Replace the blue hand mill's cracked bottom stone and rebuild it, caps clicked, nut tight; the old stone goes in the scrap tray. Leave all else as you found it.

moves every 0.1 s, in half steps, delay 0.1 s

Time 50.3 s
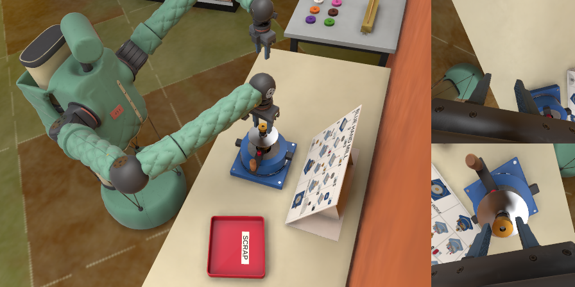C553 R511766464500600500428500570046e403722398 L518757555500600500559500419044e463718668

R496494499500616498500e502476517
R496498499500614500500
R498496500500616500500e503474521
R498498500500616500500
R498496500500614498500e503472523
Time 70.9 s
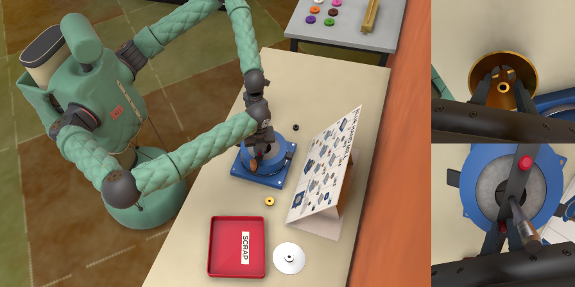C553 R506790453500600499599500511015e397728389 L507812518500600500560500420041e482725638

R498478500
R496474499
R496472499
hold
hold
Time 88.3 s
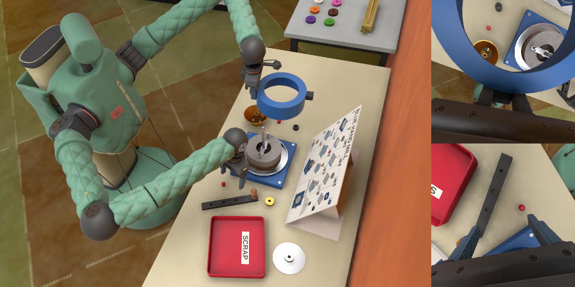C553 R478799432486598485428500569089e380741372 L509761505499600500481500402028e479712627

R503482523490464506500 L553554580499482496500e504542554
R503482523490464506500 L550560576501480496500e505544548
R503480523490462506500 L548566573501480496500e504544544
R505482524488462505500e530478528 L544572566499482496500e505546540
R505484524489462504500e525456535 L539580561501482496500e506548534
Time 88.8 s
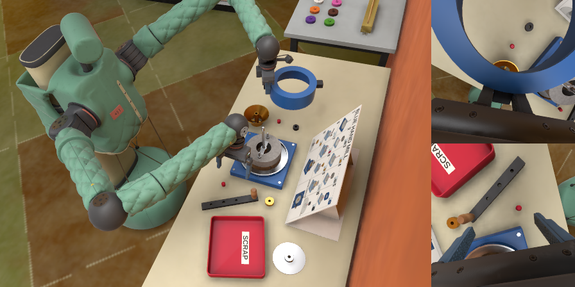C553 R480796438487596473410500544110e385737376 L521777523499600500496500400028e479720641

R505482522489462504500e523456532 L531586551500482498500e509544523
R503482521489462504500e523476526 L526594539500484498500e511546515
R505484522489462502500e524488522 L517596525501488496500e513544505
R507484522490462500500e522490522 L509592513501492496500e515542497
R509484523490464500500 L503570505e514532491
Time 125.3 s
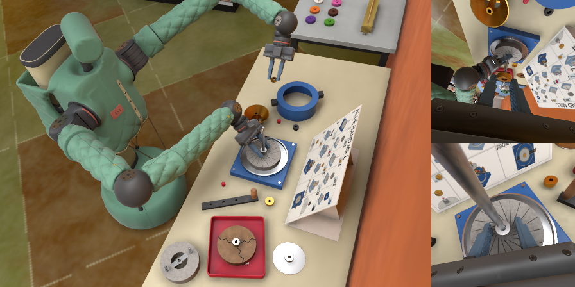C553 R512803463556570456438500422051e403734392 L525756514472571435592500461024e476733658

R485488511 L472490403e529476421
R473468520 L467486396e531480415
R461456526 L467486398e529484412
R455462516 L469486398e528484410
R454476495 L469488398e526488408
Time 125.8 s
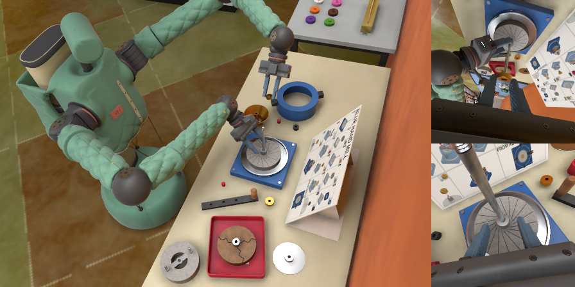C553 R507798467556570456438500422051e402730393 L518754489472571435592500460024e482727640

R445486464 L471494398e524490409
R430494440502502500500 L471504407e520496414
R423498426502506500500 L477514431e518506434
R419498419500506500540 L484524453e516514450
R421498416498508500540 L492524480e513520470
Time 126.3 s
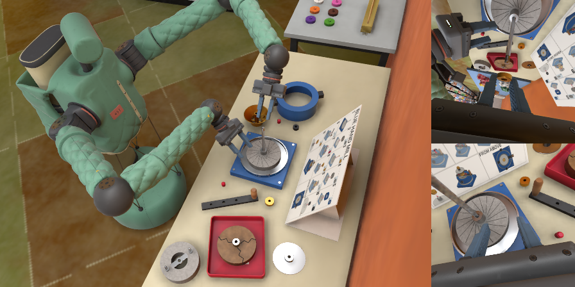C553 R492795457555571455437500423051e389729382 L511755465472571435592500460025e486722621

R422498414500508500540 L495522495e510520482
R422500414500508502540 L498512501e509516488
R422500412500510502534 Le507512487
R423500410500510500500
R427498411500508500500
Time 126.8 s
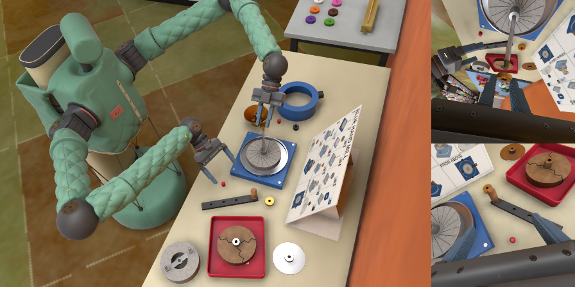C553 R471795434551571451431500427110e363732366 L510760462472571435592500461025e487724619

R429498411500508500500e397528459
R427498411500508502500e395528465
R427498411500510500500e392534468
R427498409500510500500e390540472
R429500409498508500500e390544478
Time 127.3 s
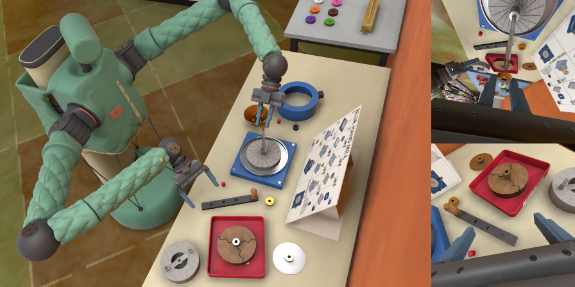C553 R452796410548571448426501433110e332739355 L510760462472571435592500461024e487724619

R430498407498508501500e391544484
R431496410500508502500e395544492
R435496411500508500500
R436498405500508500500
R442500408500506500500
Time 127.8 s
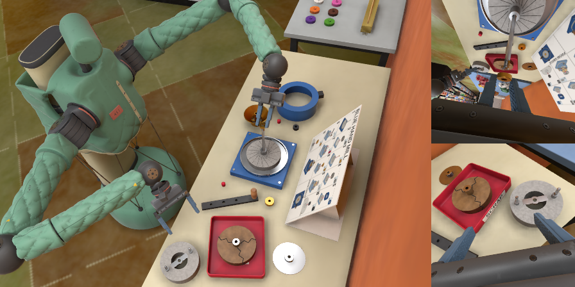C553 R433796385544571445421500438110e300752352 L510760462472571435592500461024e487724619

R456504418
R473506434498502500500
R492510457
R504512476
R506508491
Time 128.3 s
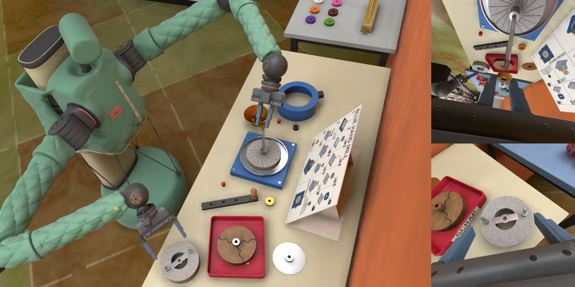C553 R423798366542571443420500440110e282763354 L510760462472571435592500461025e487724619

hold
hold
hold
hold
R500496502
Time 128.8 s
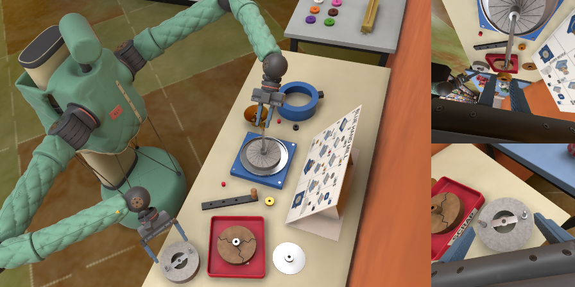C553 R424800364542571443420500441110e282763354 L510760462472571435592500461025e487724619

hold
hold
R501496504 L501498504
R503496507 L503498507
hold
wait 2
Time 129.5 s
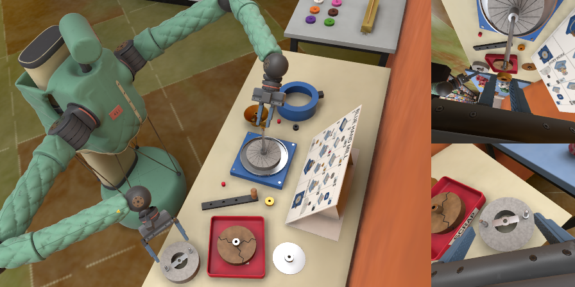C553 R425800365542571443420500441110e283763353 L510760462472571435592500461025e487725619

L497504503
L497512503
L499516504
L499512504
L497506503
hold
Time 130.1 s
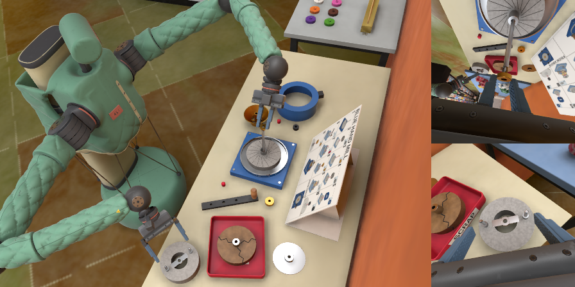C553 R425800365542571443420500441110e283763353 L510763462472571435592500461024e487726619

hold
hold
R503502497 L500506502
R509510490 L500522502
R512520484 L500546502e511526490
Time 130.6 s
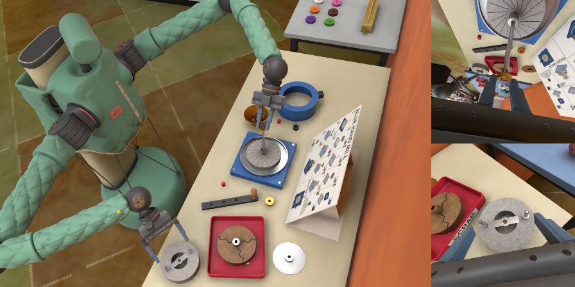C553 R425800364542571443420500440110e283763353 L510765462472571435592500461025e488727619

R515524481e519492496 L499564504e513532491
R514522483 L499580504e516544492
R511512488 L499584504e517546490
R506510491 L499586504e515544489
R506508493500502500460 L499580504e515546487
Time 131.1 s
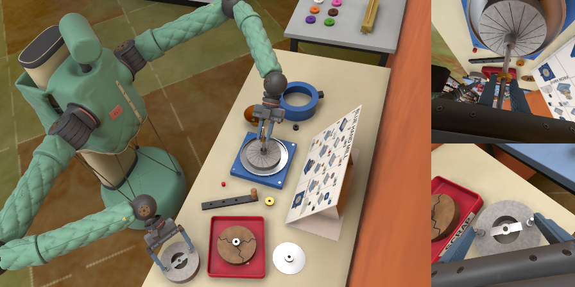C553 R429806359542571443420500441110e285762353 L510784462472571435592500461025e490734620

R503502497500502500460 L499560504e513540487
R500498502500500500460 L499542504e509528488
R498496501500500500490 L499526504e507520487
R498496501500500500490 L499516504e507518487
R500496502500500500490 L499506504e505510487
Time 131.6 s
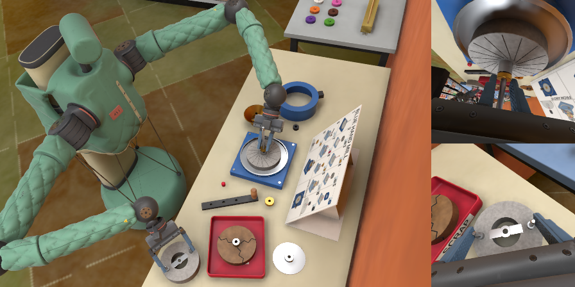C553 R429807358542571443419500441108e286762353 L510798462472570435592500461025e492741620

Le505510487
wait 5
L500498502500500500500
hold
hold
hold
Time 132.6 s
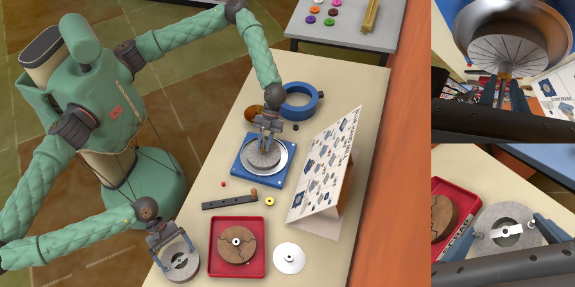C553 R429807358541571443419500441108e286762353 L510798462472570435592500461025e492742620

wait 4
R500486502 L500498502500500500519
R499470504
R503440507
R506412516499498498500 L497492505
R520394536499496498500 L501486515
R535396553499494498500e556448497 L507478524
